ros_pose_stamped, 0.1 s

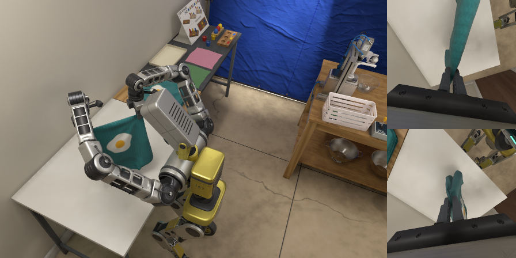R 323 -58 416, 4 -4 -100, -80 60 -5, 7. L 468 138 415, 5 -3 -100, -80 60 -6, 8. Base. Camera -283 756 1385, 25 -64 -73, -91 -41 4
right_pose: {position: {x: 0.3232, y: -0.0578, z: 0.4157}, orientation: {x: -0.449, y: 0.893, z: -0.025, w: 0.010}}
right_gripper: {position: 0.0066}
left_pose: {position: {x: 0.4682, y: 0.1381, z: 0.4153}, orientation: {x: -0.448, y: 0.893, z: -0.026, w: 0.013}}
left_gripper: {position: 0.0079}
base: {forward: 0.0000, left: 0.0000, turn_left: 0.000}

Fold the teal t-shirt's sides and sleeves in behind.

right_pose: {position: {x: 0.3300, y: -0.0748, z: 0.4207}, orientation: {x: -0.506, y: 0.862, z: -0.031, w: 0.018}}
right_gripper: {position: 0.0064}
left_pose: {position: {x: 0.4475, y: 0.1380, z: 0.4203}, orientation: {x: -0.506, y: 0.862, z: -0.028, w: 0.017}}
left_gripper: {position: 0.0066}
base: {forward: -0.0001, left: 0.0000, turn_left: 0.000}
